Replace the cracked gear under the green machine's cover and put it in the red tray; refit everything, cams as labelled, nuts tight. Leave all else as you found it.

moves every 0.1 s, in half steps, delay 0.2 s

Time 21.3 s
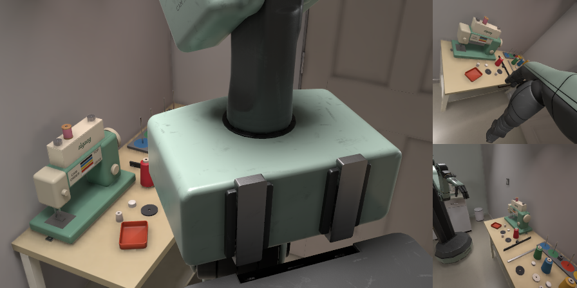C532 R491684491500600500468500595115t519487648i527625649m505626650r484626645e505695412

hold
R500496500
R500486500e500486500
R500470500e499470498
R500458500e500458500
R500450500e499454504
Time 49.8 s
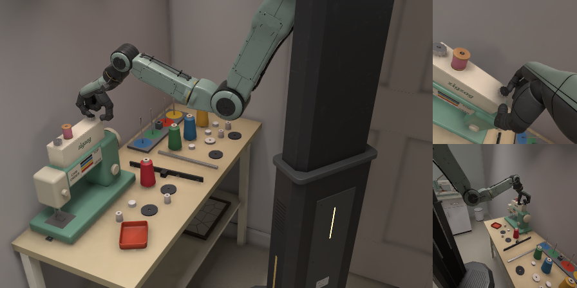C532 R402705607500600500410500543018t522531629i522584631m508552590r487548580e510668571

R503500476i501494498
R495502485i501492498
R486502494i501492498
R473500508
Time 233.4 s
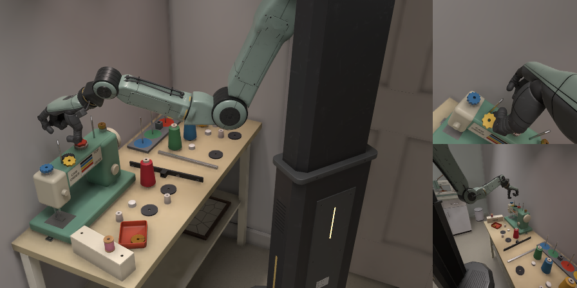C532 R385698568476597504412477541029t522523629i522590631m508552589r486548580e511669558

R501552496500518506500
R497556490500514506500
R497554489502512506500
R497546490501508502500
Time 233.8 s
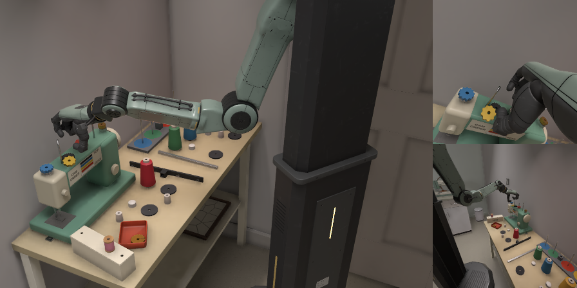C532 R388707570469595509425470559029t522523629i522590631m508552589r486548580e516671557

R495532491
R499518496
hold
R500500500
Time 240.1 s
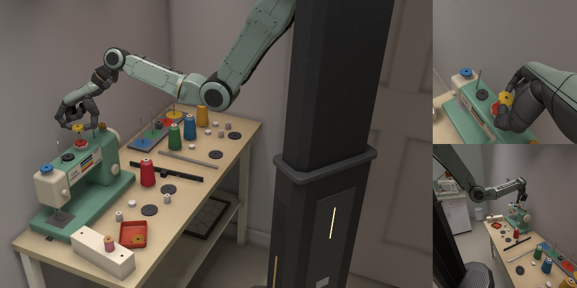C532 R390706590495597475400495501019t522530629i523582630m508554576r486552567e503664577

R500512500
R502512499
R502510499
R500506500
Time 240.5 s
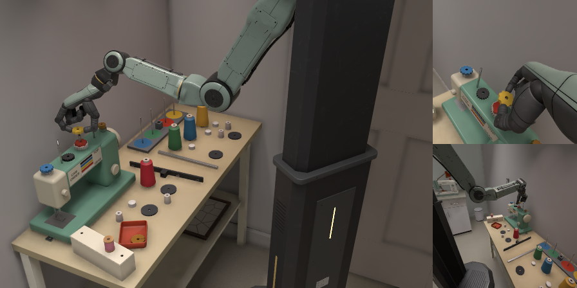C532 R390708590495597475400495501019t522530629i523582630m508554576r486552567e503664577

R500502500
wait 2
R500506500
R500512500
R500516500
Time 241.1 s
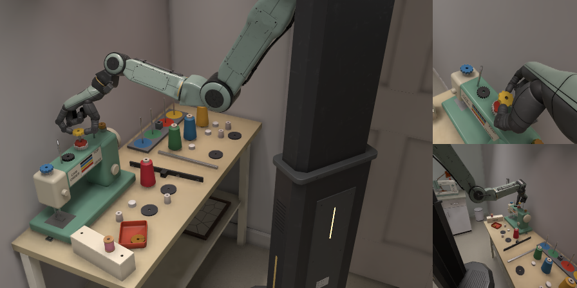C532 R390710590495597475400495502019t522530629i523582630m508554576r486552567e503665576

R500516500
R500514500
R500518500
R498512501
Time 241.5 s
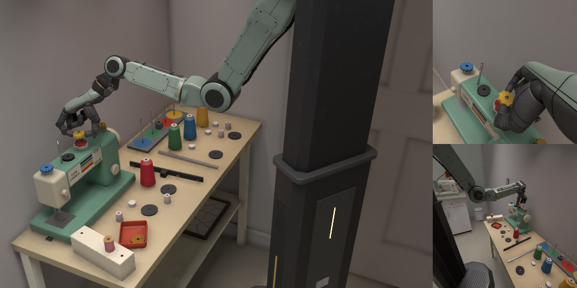C532 R390712590494597475400495501019t523530628i523582630m508554576r486552567e503665576

hold
hold
R500510500
R500520500t500506498i501494498
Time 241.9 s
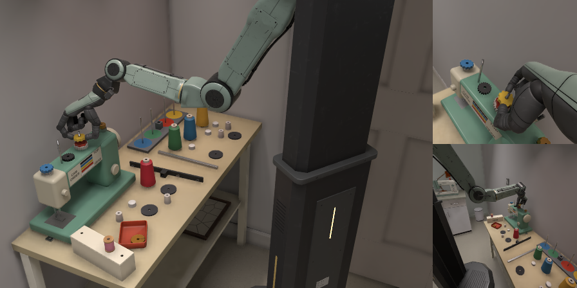C532 R390715590494597475400495502019t523530628i523582630m508554576r486552567e504665576

R500514500t500502499i500498499
R500504500t500499500i500501500
hold
Rt500498500
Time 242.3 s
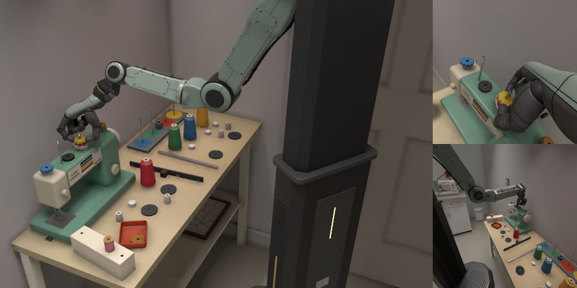C532 R391717590494597475400495502019t523530628i523582630m508554576r486552567e504665576

Ri500501500
Rt500496501i500503500
Rt499493501i499506500m500499504r500498503
Rm500500507r500497507
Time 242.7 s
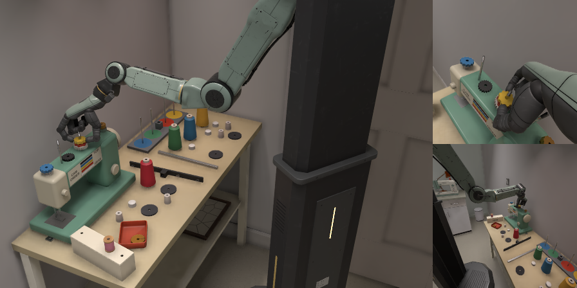C532 R390717590494597475400495502022t523528628i523584630m508554576r486552567e504665576

Rt499497500m500500507r500497509
Rt499501500m500500507r500498508
Rm500499506r500500506
Rm500499505
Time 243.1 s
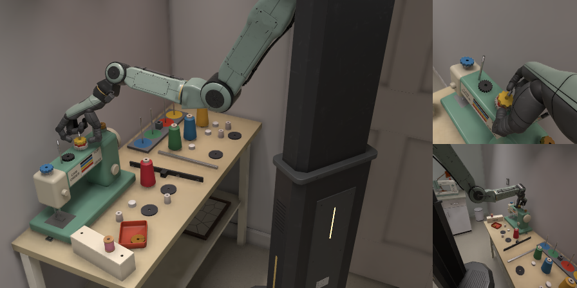C532 R391717590494597475400495502031t522522629i522590630m508554583r486549575e504665576

hold
Rr500500501
R500496500m500500501
R500482500
R500464500
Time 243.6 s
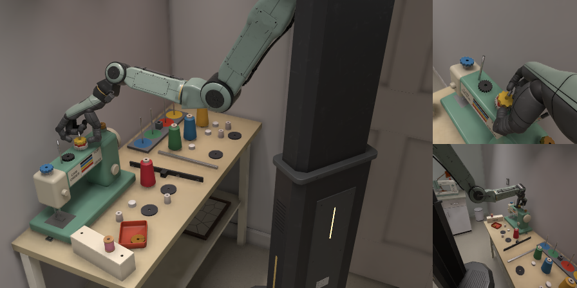C532 R390717590494597475400495502029t522523629i522590630m508553589r486549579e504665576

R500448500
R499440498
R498438494502498499500
R494444485
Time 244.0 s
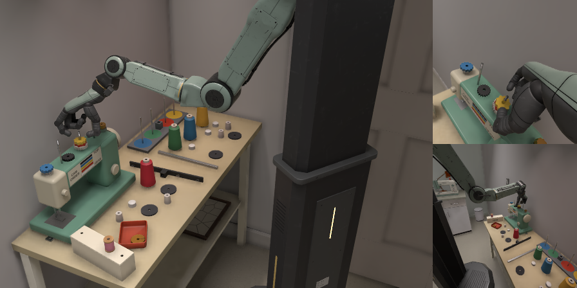C532 R390710590494597475400495502029t522523629i522590630m508553590r486549580e504665576

R482464461506500500500
R472486440512500498500
R466498429515500500500
R466498429515500500500
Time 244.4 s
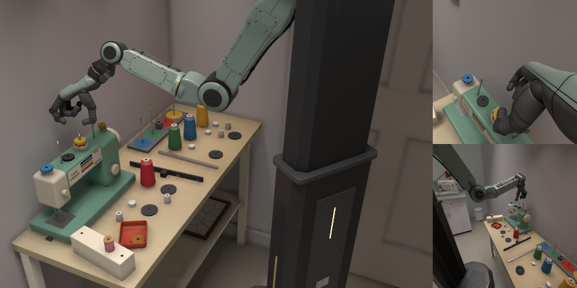C532 R389699586494597478400494501029t522523629i522590630m508553590r486549580e501664575

R469500430515500500500
R469500430515500500500
R469500430513500502500
R467500433513500502500
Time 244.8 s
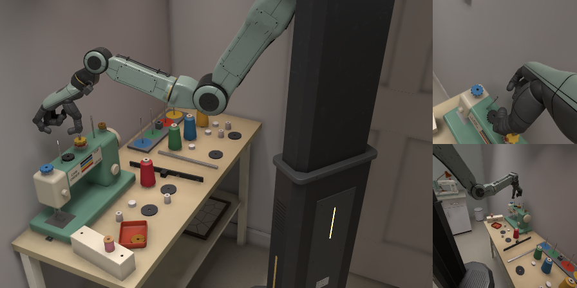C532 R381699570495599489400495500029t522523629i522590630m508553590r486549580e497663567

R476516447511500501500
R483530465506500500500
R493546483
R499552496
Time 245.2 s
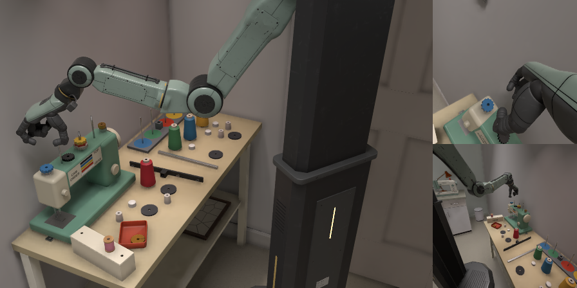C532 R374700557495600499400495500029t522523629i522590630m508553590r486549580e492660560

R502554501501500502500
R502550501
R502530499
hold
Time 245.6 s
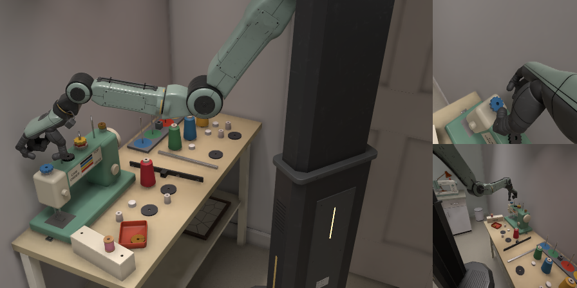C532 R373711555495600500400495500029t522523629i522590630m508553590r486549580e492660559

hold
hold
R500508500
R500518500
